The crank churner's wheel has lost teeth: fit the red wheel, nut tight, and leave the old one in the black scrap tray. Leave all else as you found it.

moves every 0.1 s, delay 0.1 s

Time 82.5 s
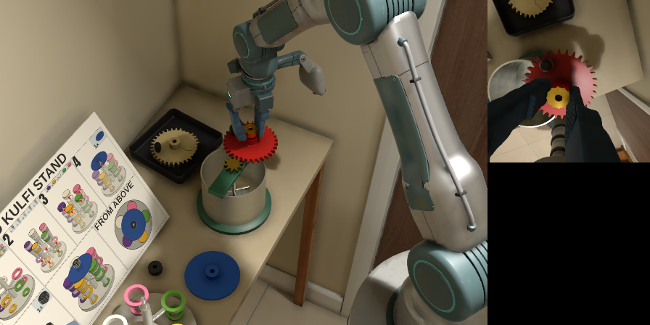C550 R506768492500600500593500538027e544638434

R501499496500521500500
R501499494500537500500
R500499493500551501500
R499499492500558501500
R498499492499559501500
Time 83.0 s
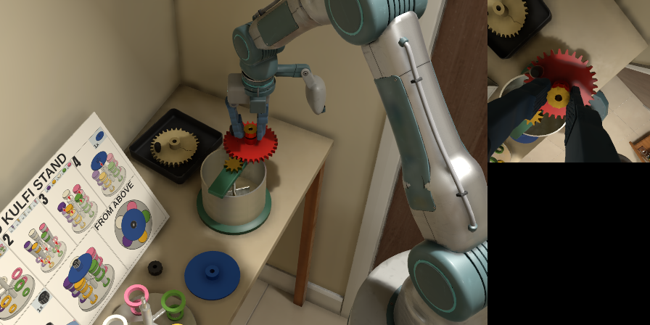C550 R506769490501600501598500479027e544638433

R497499493499559501500
R496499494500560502500
R495499495500560502500
R494499496500559501500
R494499497500559501500
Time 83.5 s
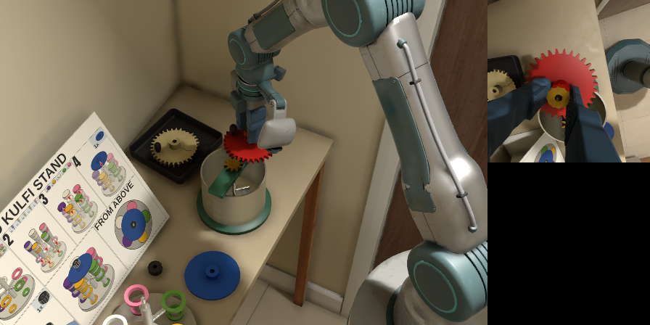C550 R504769488501600500529500404027e543638432

R494499498500560501500
R494499500500560502500
R494499501500560502500
R495499502501560501500
R496499503500560501500
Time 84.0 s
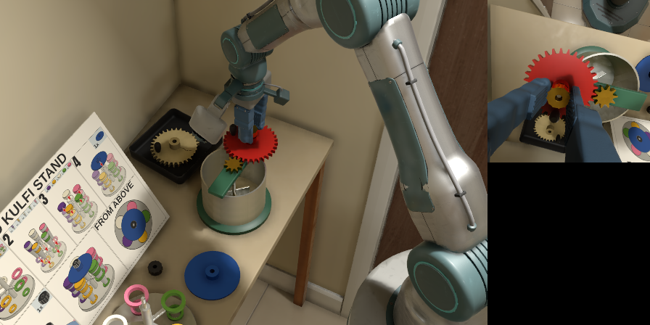C550 R501769489501600500431500428027e541639433

R498499504500559501500
R499499504500559501500
R500499505501560501500
R501499504501560501500
R503499504501560501500
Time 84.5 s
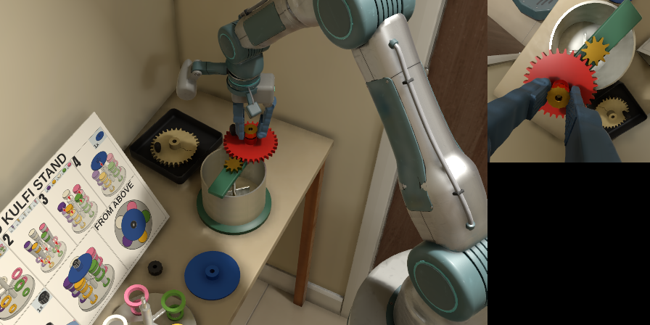C550 R500769492500600500403501525027e541640435

R504499503500560501500
R505499502500560501500
R506499501501560500500
R506499500501560500500
R507499499500560500500
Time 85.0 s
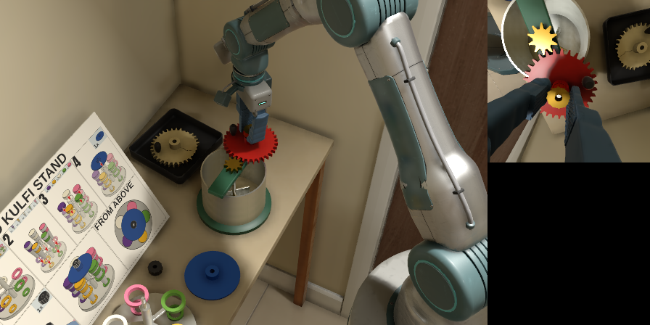C550 R502769495500600500475500597027e542640436

R507499497500560500500
R506499496500557500500
R505499496500547500500
R503499496500535500500
R502499497500520500500
